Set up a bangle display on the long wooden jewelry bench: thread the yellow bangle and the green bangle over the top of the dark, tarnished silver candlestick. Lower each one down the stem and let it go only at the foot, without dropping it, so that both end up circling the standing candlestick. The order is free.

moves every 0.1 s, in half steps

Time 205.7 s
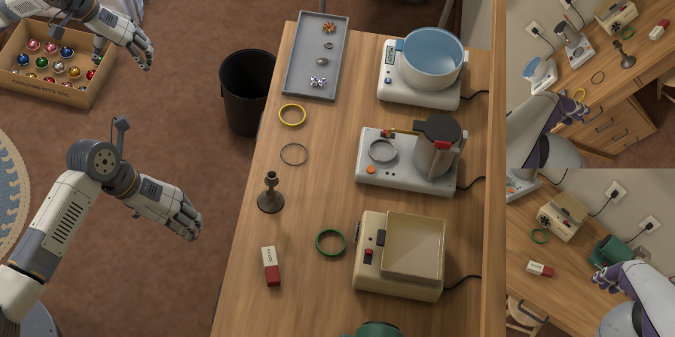C557 R460817428500600500599500484096t515488623i521606624m504606625r487607622l472604602e395784360 L426825532500600500401500517096t515512623i521394624m504394625r487393622l472396602e343825565

hold
Lm500502500
Li498500500m500519499r500511501l500502501
Li496500500m500544485r500542494l502524507
Li495500500m501556462r502564467l506554496
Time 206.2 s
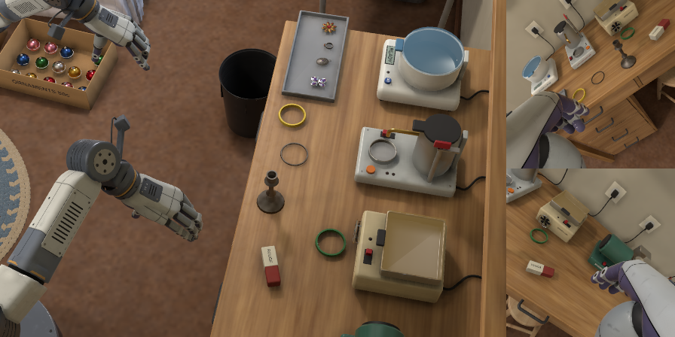C557 R460817428500600500599500484096t515488623i521606624m504606625r487607622l472604602e395784360 L426825532500600500401500516087t515512623i518395624m504426618r487420621l473409608e343825565

Li496500500m502543456r503553448l507562468
Lm502519467r502525452l504540454
hold
Lm501502493l501500485
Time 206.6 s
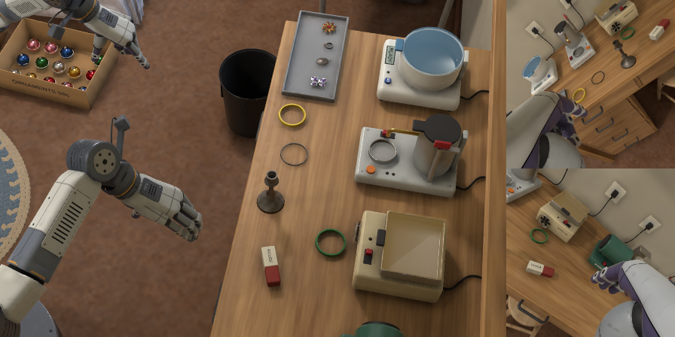C557 R460817428500600500599500484096t515488623i521606624m504606625r487607622l472604602e395784360 L426825532500600500401500516072t515512623i515395624m506456579r490460569l478461566e343825565

Lm500501496r500500498l501500497
Lm500500497r500500499l501500498 B504500500
B515500500
Ll500500498 B530499500
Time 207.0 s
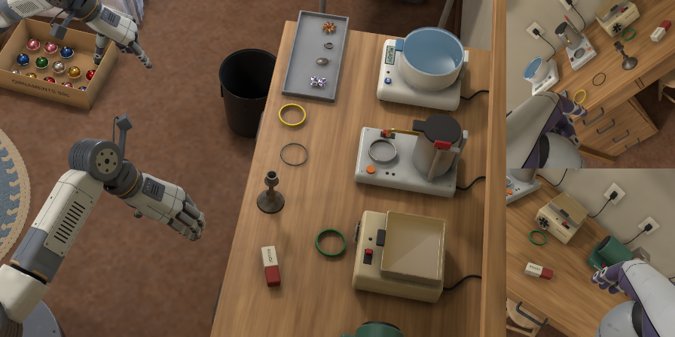C557 R461816428501600500599499484096t515488623i521606624m504606625r487607622l472604602e397784360 L428824532501600500401501516072t515512623i515395624m506456575r490460566l479461562e346825565

Ll500500498 B543498500
B553499500
B559499499
B559498499
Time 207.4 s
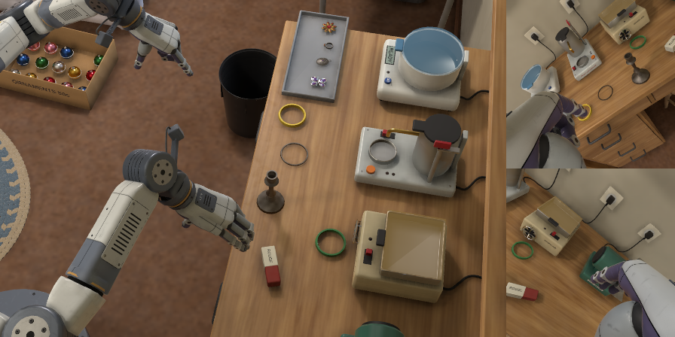C557 R487817422500600500599500483096t515488623i521606624m504606625r487607622l472604602e418784356 L454825527500600500401500517072t515512623i515395624m506456575r490460566l478461560e367825561

B556499500
B549499500
B538499500
B525499500
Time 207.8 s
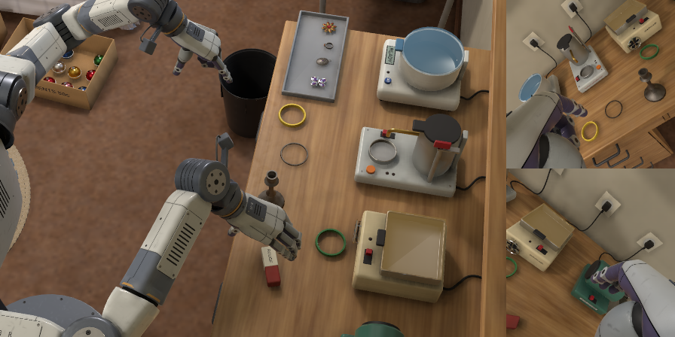C557 R507817418500600500599500484096t515488623i521606624m504606625r487607622l472604602e440784352 L474825523500600500401500517072t515512623i515395624m506456575r490460566l478461560e388825557

B511499500
hold
hold
hold
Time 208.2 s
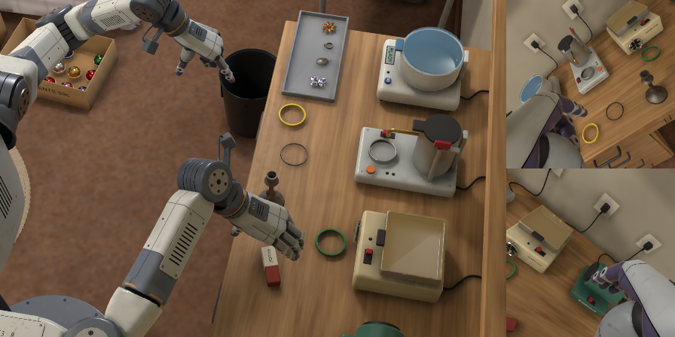C557 R507816418500600500599500484096t515488623i521606624m504606625r487607622l472604602e442784351 L474824523500600500401500517072t515512623i515395624m506456575r490460566l478461560e391825556

hold
hold
hold
hold
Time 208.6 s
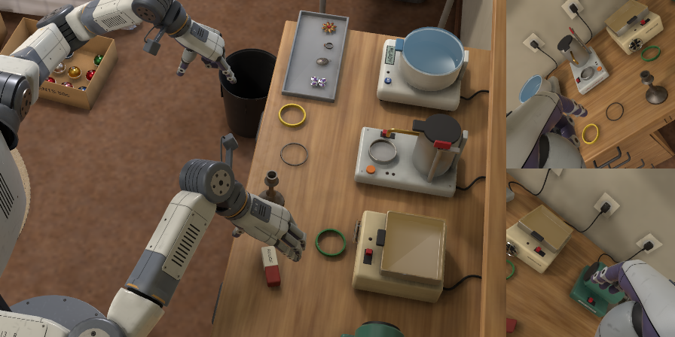C557 R508817418500600500599500483096t515488623i521606624m504606625r487607622l472604602e442784351 L475825523500600500401500517072t515512623i515395624m506456575r490460566l478461560e391825556

hold
hold
hold
L505506503497494499500
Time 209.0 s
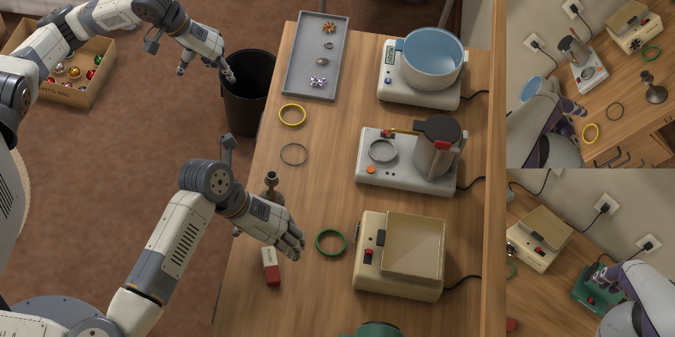C557 R507817418500600500599500483096t515488623i521606624m504606625r487607622l472604602e442784351 L474825523500600500401500517072t515512623i515395624m506456575r490460566l478461560e391825556

L508510506497486497500
L516518510494478494500
L521524512493472490500
L524528516491466490500
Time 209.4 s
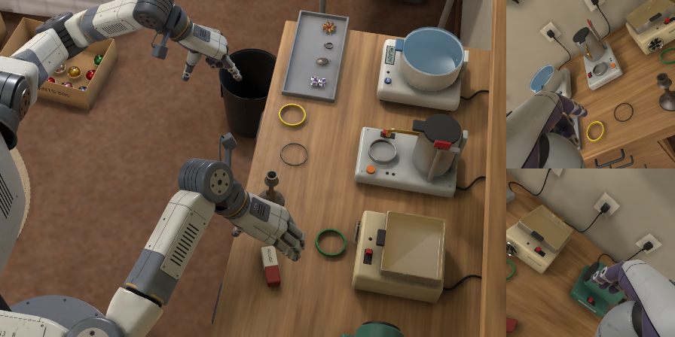C557 R507816418500600500599500483096t515488623i521606624m504606625r487607622l472604602e442784351 L478829525505600496400505500072t515512623i515395624m506456575r490460566l478461560e390829554

L524528517491464490500
L526528517490464488500
L526530515490464488500
L526530515490466488500
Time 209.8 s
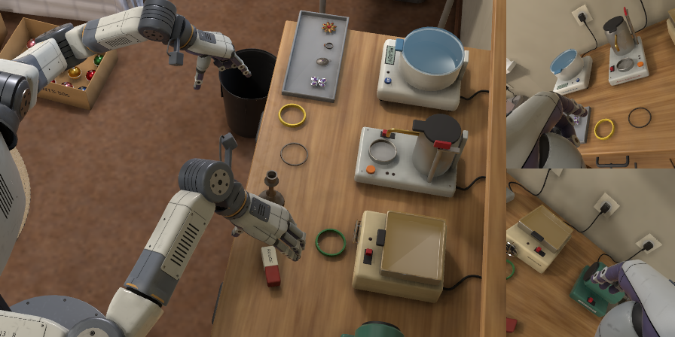C557 R507816418500600500599500483096t515488623i521606624m504606625r487607622l472604602e442784351 L484834528514599491404511474072t515512623i515395624m506456575r490460566l478461560e389835551

L526530515491466490500
L526530515491464490500
L526530515490464488500
L526528515490464488500
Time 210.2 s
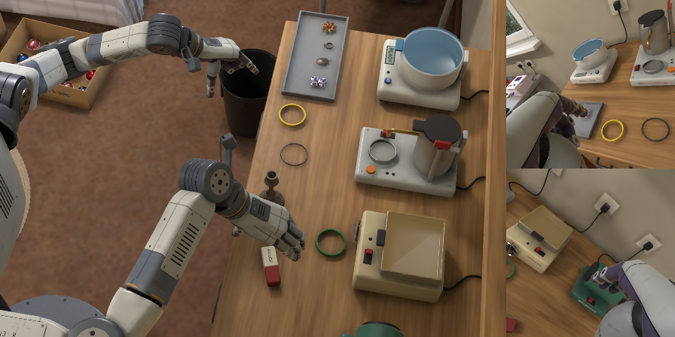C557 R507817418500600500599500483096t515488623i521606624m504606625r487607622l472604602e442784351 L489840531524596488414515451072t515512623i515395624m506456575r490460566l478461560e389841547

L523528514490464488500
L526530515491464490500
L526530515491464490500
L526530515491464490500
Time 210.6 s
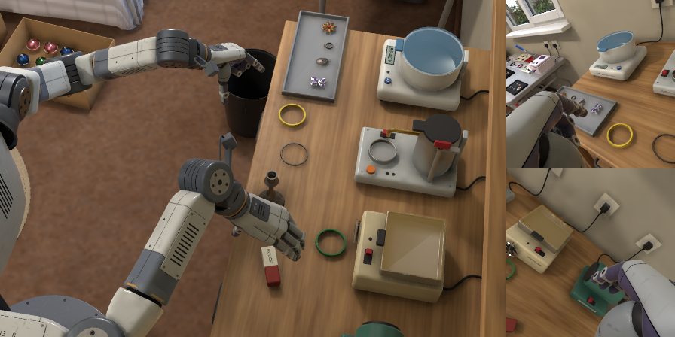C557 R507816418500600500599500483096t515488623i521606624m504606625r487607622l472604602e442784351 L495846534534593489431516430072t515512623i515395624m506456575r490460566l478461560e391847541

L525530513490464488500
L525532513490464488500e517526469
L526534515491464490500
L526534515491464490500
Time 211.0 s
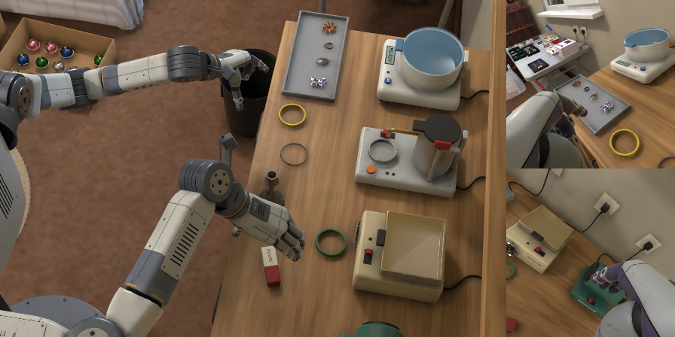C557 R507816418500600500599500483096t515488623i521606624m504606625r487607622l472604602e442784351 L500853537543590492452515414072t515512623i515395624m506456575r490460566l478461560e395853535

L528536514491464490500
L528536514490464488500
L528538514490464488500
L528540514491464490500
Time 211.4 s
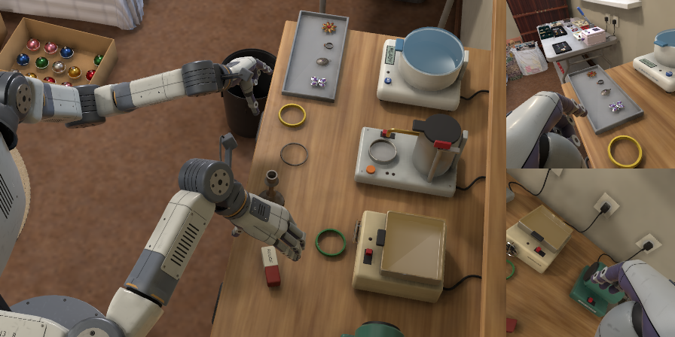C557 R507816418500600500599500483096t515488623i521606624m504606625r487607622l472604602e442784351 L506859540550586496473511404072t515512623i515395624m506456575r490460566l478461560e400858526

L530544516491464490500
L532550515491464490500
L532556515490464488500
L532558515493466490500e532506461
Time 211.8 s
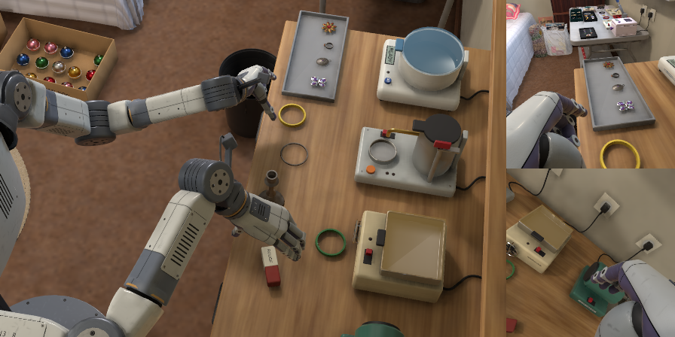C557 R507817418500600500599500483096t515488623i521606624m504606625r487607622l472604602e442784351 L513870544557582505502504400072t515512623i515395624m506456575r490460566l478461560e407861516

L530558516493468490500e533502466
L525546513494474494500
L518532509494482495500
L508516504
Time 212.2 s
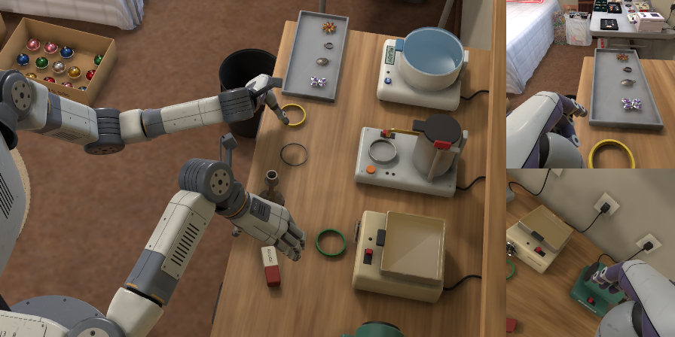C557 R507817418500600500599500483096t515488623i521606624m504606625r487607622l472604602e442784351 L518879546559580510518500402072t515512623i515395624m506456575r490460566l478461560e413861510

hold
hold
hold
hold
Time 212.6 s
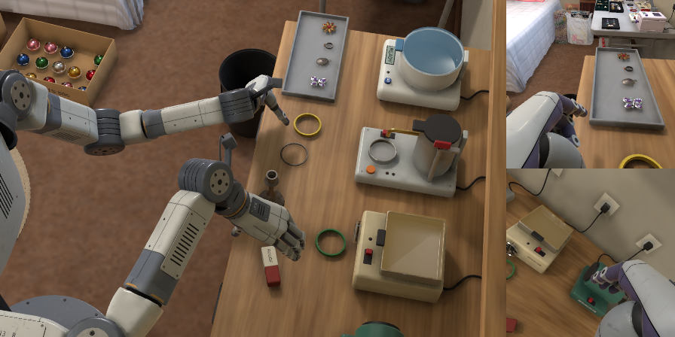C557 R507816418500600500599500484096t515488623i521606624m504606625r487607622l472604602e442784351 L518879546559580511518500402072t515512623i515395624m506456575r490460566l478461560e413861510

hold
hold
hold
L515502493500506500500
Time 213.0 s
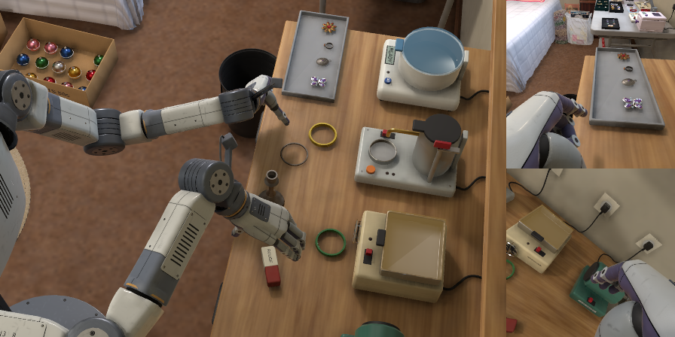C557 R507816418500600500599500484096t515488623i521606624m504606625r487607622l472604602e442784351 L518879546559580510518500402072t515512623i515395624m506456575r490460566l478461560e413861510

L531504484500512500500
L550504473500522500500
L566506464500530500500
L575506459499534498500
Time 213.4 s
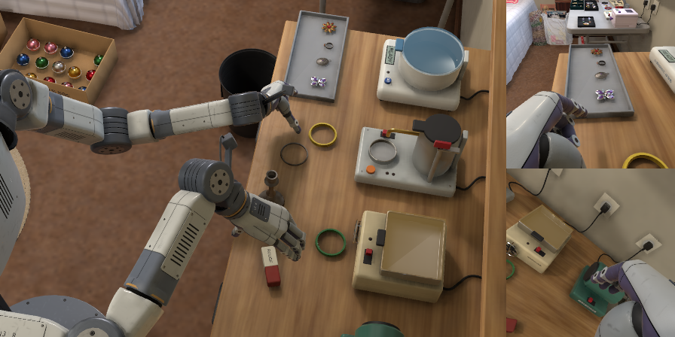C557 R507817418500600500599500483096t515488623i521606624m504606625r487607622l472604602e442784351 L529880540560580501501500400072t515512623i515395624m506456575r490460566l478461560e418859509

L575508459499532498500t500495501i500506501
L571518465500526500500
L562528472500520500500t500495501i500505501
L543538482500512500500t500497501e527482493
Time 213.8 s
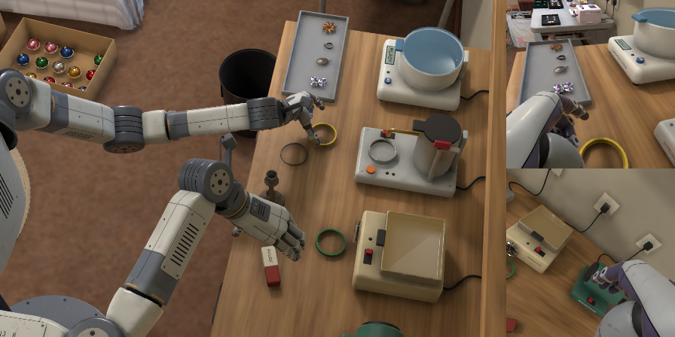C557 R507817418500600500599500483096t515488623i521606624m504606625r487607622l472604602e442784351 L542884533559580490484500401064t515507624i515401625m506456575r490460566l478461560e426855507

L522544491t500498500
L506538498
L502528499t500495500i500507500
L500514500t500488500i500513500
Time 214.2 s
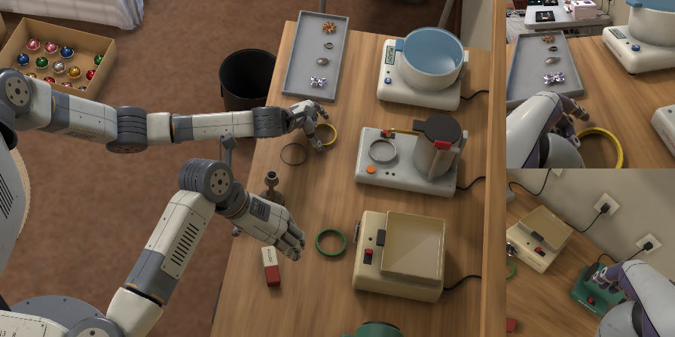C557 R507816418500600500599500484096t515488623i521606624m504606625r487607622l472604602e442784351 L544891533559580490483500401057t515503624i515405625m506456575r490460566l478461560e428854506

L500508500t500488500i500513500
Lt500489500i500505500
Lt500496500i500505500
Lt500497500i500506500m500500499r500500499l501500499
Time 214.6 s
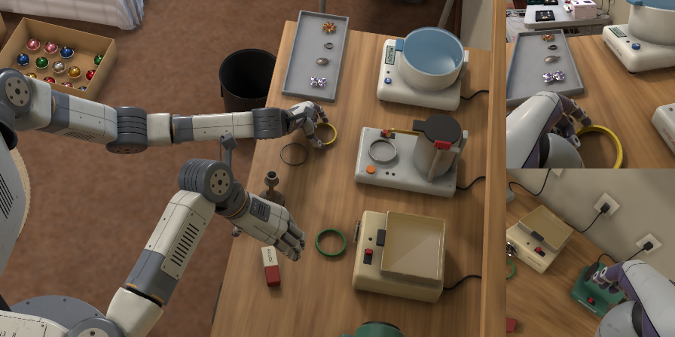C557 R507816418500600500599500484096t515488623i521606624m504606625r487607622l472604602e442784351 L544892533559580490483500401044t515494624i515412625m506456575r490460566l478461560e428854506

Lt500492500i500513500m500500497r500500497l501500497
Lt500486500i500516500
L500490500t500485500m500500497r500500497
L500472500t501484499i501515499m500500497r500500497l501500497
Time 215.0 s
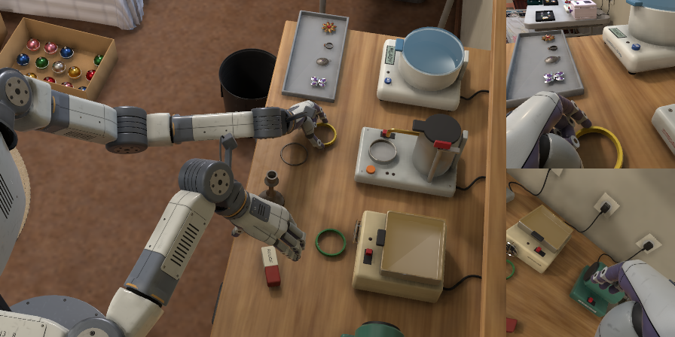C557 R507817418500600500599500483096t515488623i521606624m504606625r487607622l472604602e442784351 L544891533559580490483500401043t515494625i515415626m506456572r490460563l479461557e428854506

L496452493500504500500m500500497
L484434478500510500500m500500497r500500497
L470428459500516500500m500500497r500499497l500500498
L458426442500522500500
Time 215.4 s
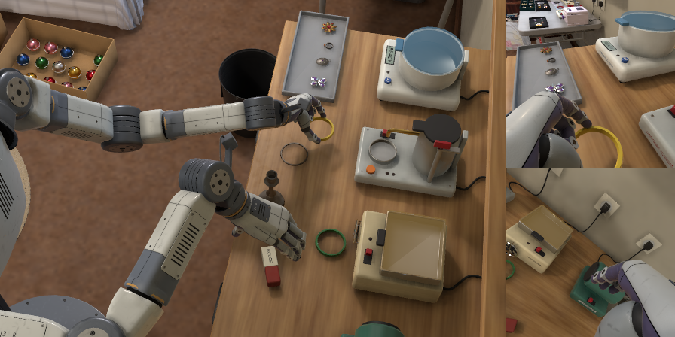C557 R507817418500600500599500484096t515488623i521606624m504606625r487607622l472604602e442784351 L540877527558580486476500403043t515494624i515415626m506456567r490460560l479461554e425855508

L450428430500528500500m500500497r500499497l500499498e457518524
L450430428500530500500e460512527
L447432425500532500500m500500497r500499498l500499498e466508524
L446434423500532500500e471506520
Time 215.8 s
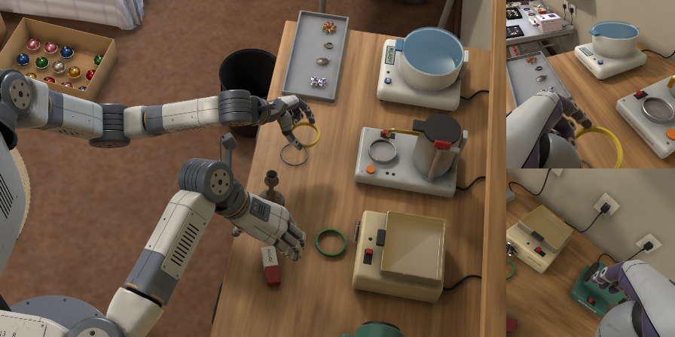C557 R507816418500600500599500484096t515488623i521606624m504606625r487607622l472604602e442784351 L531865514555580476459500409043t515494624i515415626m506456565r490459557l479460552e417858512

L443446420498534501500
L441462414498538501500m500499499r500499499l500499499
L442480416498540501500
L445494419500540500500
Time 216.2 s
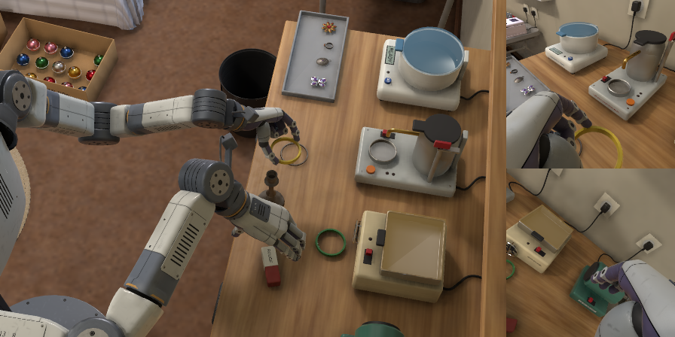C557 R507817418500600500599500484096t515488623i521606624m504606625r487607622l472604602e442784351 L517856495546580461436500423043t515494624i515415626m506455563r490458556l478459551e410860515

L453504433500534500500
L465506450500526500500e478502516
L480504469498518501500
hold
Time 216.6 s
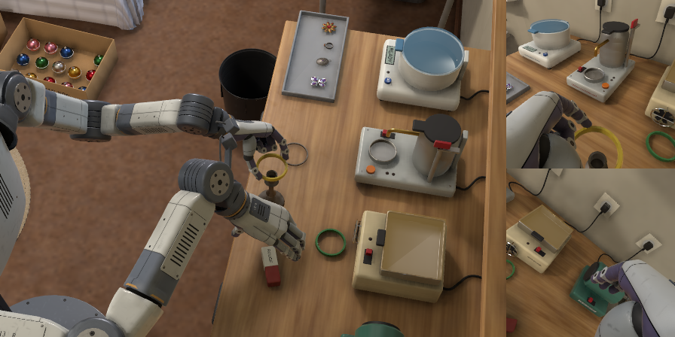C557 R507817418500600500599500483096t515488623i521606624m504606625r487607622l472604602e442784351 L511857486540580455425500434043t515494624i515415626m506455563r490458556l478459551e406861518

hold
hold
L500514500
L500530500
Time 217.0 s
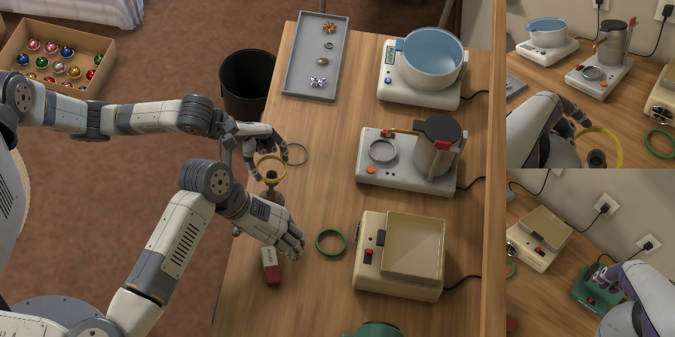C557 R507816418500600500599500483096t515488623i521606624m504606625r487607622l472604602e442784351 L511859485539580454424500435043t515494624i515415626m506455563r490458556l478459551e405861518

L499542498
L500548500
L500552500
L500552500
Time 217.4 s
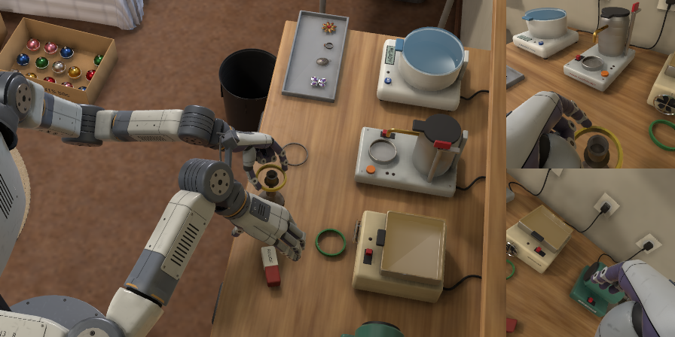C557 R507816418500600500599500484096t515488623i521606624m504606625r487607622l472604602e442784351 L511869485539580454424500435043t515494624i515415626m506455563r490458556l478459551e401863516

L499552498
L499552498
L501556497t500484500r499499500l500499500
L503558497
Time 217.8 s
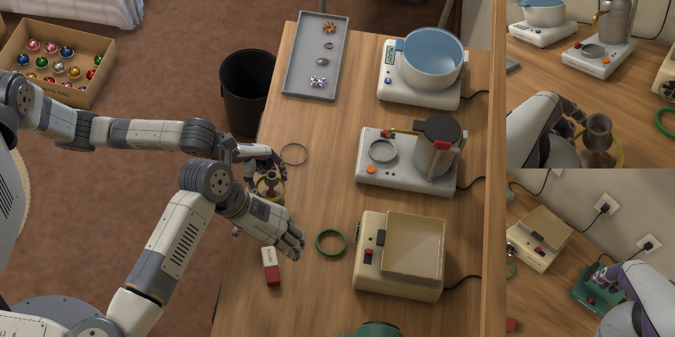C557 R507816418500600500599500484096t515488623i521606624m504606625r487607622l472604602e442784351 L511880485539580454424500435043t515494624i515415626m506455563r490457556l478458551e397866514

L501560497
L500556500e486504494
L500542500
L500528500t500488500i501511500
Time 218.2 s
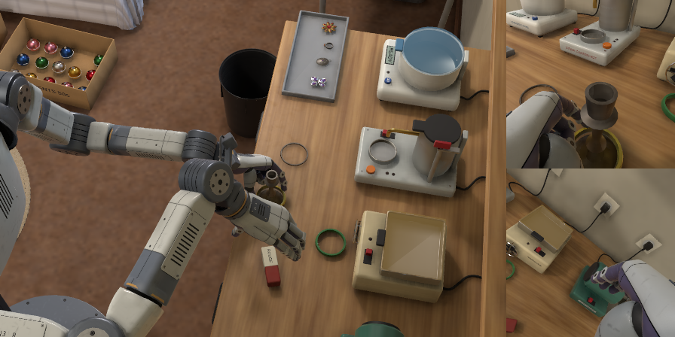C557 R507816418500600500599500484096t515488623i521606624m504606625r487607622l472604602e442784351 L511890484539580454424500435043t514494625i515415626m506455563r489457556l478458551e394867513

L500516500t500496500i500504500
L500508500t500501500i500499500
Lt500503500i500497500
Lt500505500i500495500
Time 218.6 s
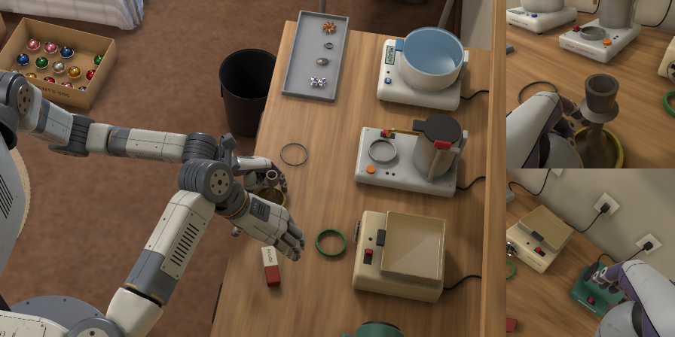C557 R507817418500600500599500484096t515488623i521606624m504606625r487607622l472604602e442784351 L511891484539580454424500435047t514496625i515413626m506455563r489457556l478458551e394867512

Lt500515499i500486500m500501505r500502503l501502503
Lt500512500m500502507r501503504l501503504
Li500490499m500501508r500502507l500501503
Lm500500506r500501505l501502503
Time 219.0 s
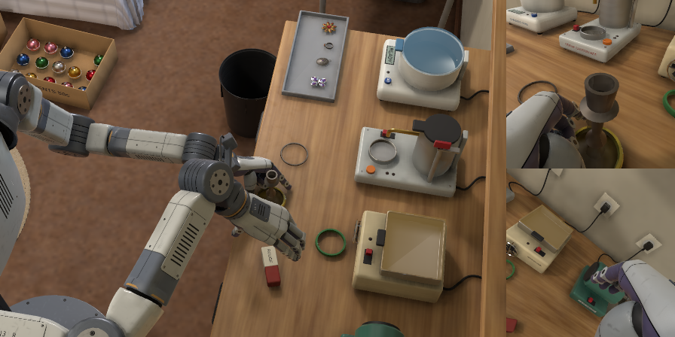C557 R507817418500600500599500483096t515488623i521606624m504606625r487607622l472604602e442784351 L511891484539580454424500435065t514508624i515399625m506457570r490460562l478460555e394867512

L499490503t501504499i501495498m500499504r500500504l501502503
L497472505m500500503l501502503
L493446511i500497499r500500502l500500502
L490418514r500500502
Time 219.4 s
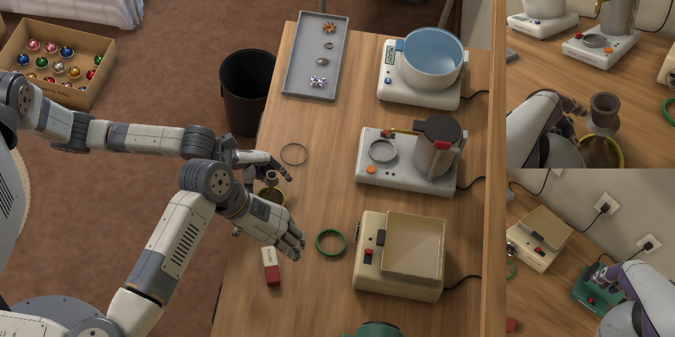C557 R507817418500600500599500484096t515488623i521606624m504606625r487607622l472604602e442784351 L510884486539580454424500435072t515512623i515394624m506457574r490460565l479462558e394866513

L485400519l500499501e514480538
L484390522l500499501
L496394508500498500500
L522406484500494500500l500500501
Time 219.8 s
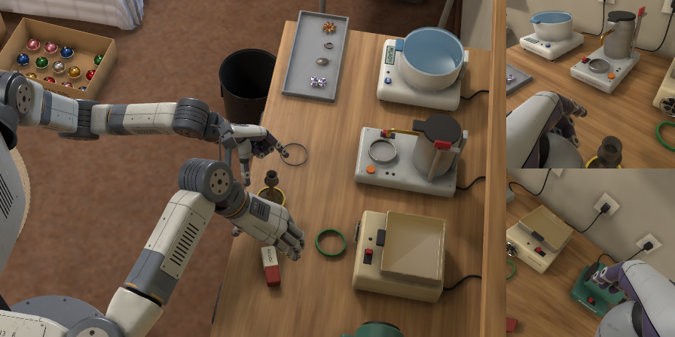C557 R507816419500600500599500484096t515488623i521606624m504606625r487607622l472604602e442784351 L509863488540579454425500434072t515512623i515395624m506457574r490460566l478461559e398862519

L553432456500492500500
L576464434501488502500
L586488422501486502500e593488424
L588502420500486500500e584484421
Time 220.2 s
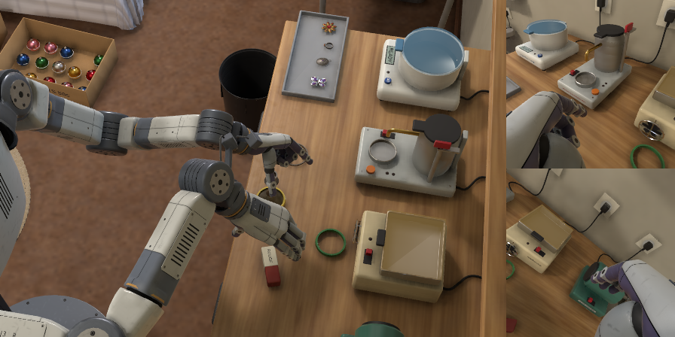C557 R508817418500600500599500483096t515488623i521606624m504606625r487607622l472604602e442784351 L524856475543580458431499428072t515512623i515395624m506457574r490460566l478461559e417860508

L583518425500488500500
L575542432500488500500
L559570448499490498500
L539594464
